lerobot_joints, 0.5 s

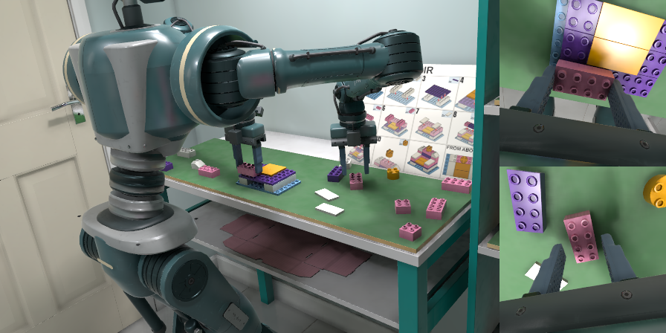R joints 90 45 -111 100 -94 69 21, 457 -219 56, 0 -1 -100, 57 -82 0, 45. L joints 100 15 -120 118 -95 62 101, 320 32 71, 0 0 -100, 0 -100 0, 62. Torso joints 408. Base. Camera -535 -880 531, 64 68 -35, 69 -71 -12
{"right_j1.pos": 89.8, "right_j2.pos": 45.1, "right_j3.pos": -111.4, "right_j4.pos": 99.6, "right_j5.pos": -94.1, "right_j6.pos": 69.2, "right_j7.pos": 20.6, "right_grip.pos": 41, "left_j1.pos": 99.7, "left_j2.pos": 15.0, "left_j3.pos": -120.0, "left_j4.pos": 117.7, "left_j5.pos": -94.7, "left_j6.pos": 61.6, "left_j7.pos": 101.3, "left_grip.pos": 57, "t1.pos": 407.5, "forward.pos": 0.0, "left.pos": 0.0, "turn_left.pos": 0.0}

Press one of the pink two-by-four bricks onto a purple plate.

{"right_j1.pos": 89.7, "right_j2.pos": 45.0, "right_j3.pos": -111.4, "right_j4.pos": 99.5, "right_j5.pos": -94.0, "right_j6.pos": 69.2, "right_j7.pos": 20.5, "right_grip.pos": 41, "left_j1.pos": 98.5, "left_j2.pos": 14.5, "left_j3.pos": -120.8, "left_j4.pos": 116.6, "left_j5.pos": -95.8, "left_j6.pos": 61.0, "left_j7.pos": 101.2, "left_grip.pos": 48, "t1.pos": 407.5, "forward.pos": 0.1, "left.pos": -0.1, "turn_left.pos": 0.0}
